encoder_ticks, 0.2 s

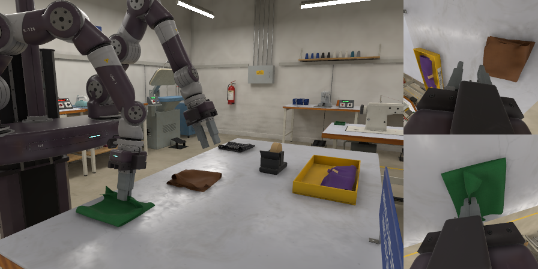R joints -40 26 41 87 -17 35 51, 353 12 892, 1 -21 -98, 7 -97 21, 4. L joints 15 32 -11 135 -98 -6 -6, 459 274 1005, 42 0 -91, -91 -1 -42, 36. Torso joints 744. Base. Camera 931 -455 1195, -56 81 -19, 82 57 0
1588,2349,2513,3032,1858,2447,2623,4,2223,2406,1919,3584,938,1978,1980,36,744,0,0,2048

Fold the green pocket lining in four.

1602,2338,2520,3048,1889,2408,2585,19,2223,2406,1918,3584,938,1978,1980,36,744,0,0,2048
